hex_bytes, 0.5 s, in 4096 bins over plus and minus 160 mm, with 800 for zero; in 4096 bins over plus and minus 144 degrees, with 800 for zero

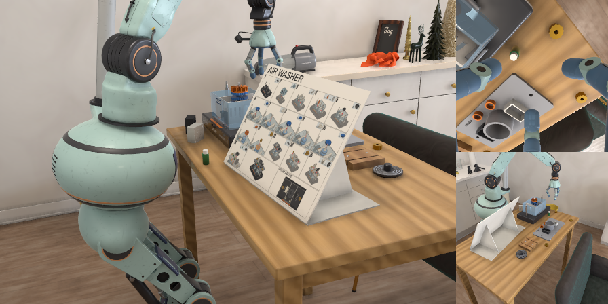R 108 321 1703, 0 100 -1, 83 1 56, 66, tips 0 -41 146, 35 20 146, -36 21 147. Base. Camera 496, -1 34 94, 100 4 0

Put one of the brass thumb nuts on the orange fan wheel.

99B965C907FF7FE5A088D800800800800800800800800800800800800
